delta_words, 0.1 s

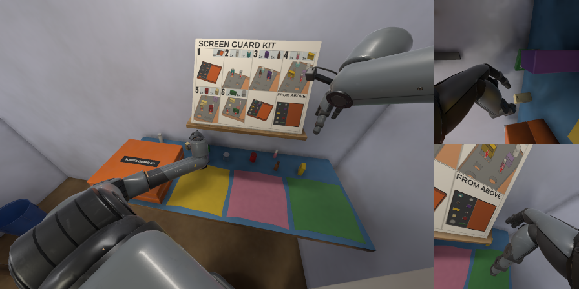R 328 253 393, 0 100 0, 57 0 82, 96, tips 17 -13 122, 29 106 123, 6 107 125, -18 107 121. L -148 553 628, -65 64 40, -43 13 -90, 23, tips 17 -19 124, 26 -73 125, 6 -44 75, -13 -41 66. Base. Head 35 42. Camera 630, 0 67 74, 100 0 0

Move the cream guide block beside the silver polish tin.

R right 0 L left 2 down 1 away 3 tipaway 0 open 1t500500500i500500500m500500500r500500500
